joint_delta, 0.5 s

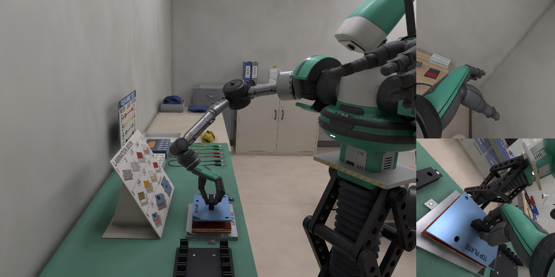R joints 72 58 -101 78 -58 85 30, 369 -295 85, 6 25 -97, -91 40 5, 12, tips 15 33 124, 21 61 125, 4 61 125, -13 60 121, -28 58 110. L joints 40 24 11 128 1 -92 87, 507 375 585, 93 -21 -29, -25 -97 -8, 96, tips 15 12 123, 21 -106 124, 4 -106 125, -13 -107 122, -28 -104 102. Torso joints 424. Base. Camera 912 710 623, -45 -85 -26, -89 46 2

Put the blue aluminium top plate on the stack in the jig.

R487491498485499491491488t500526490i499485494m500493497r500496499 L499500501501501500500500 B500500500
